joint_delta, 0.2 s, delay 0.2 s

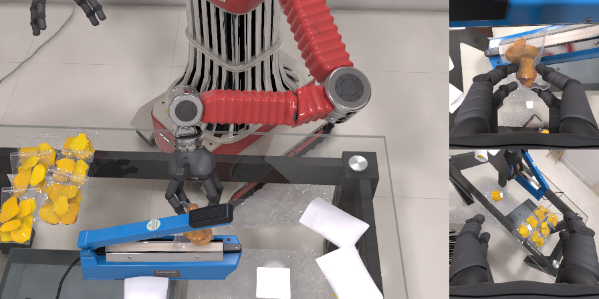R joints 65 28 -33 129 71 -84 67, 504 2 308, 24 75 -62, 94 -4 33, 126, tips 18 -74 147, 18 74 147, -18 74 147, -18 -74 147. L joints 41 61 -29 116 -145 100 -22, 538 472 101, 27 41 -87, 62 -76 -17, 27, tips 19 26 147, 18 -17 147, -18 -18 147, -18 17 147. Torso joints 166. Camera 956 1052 1192, -41 -48 -78, -74 67 -2

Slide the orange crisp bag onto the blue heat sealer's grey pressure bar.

L514486501451483443480496t500498500i500502499m500502500r500499500
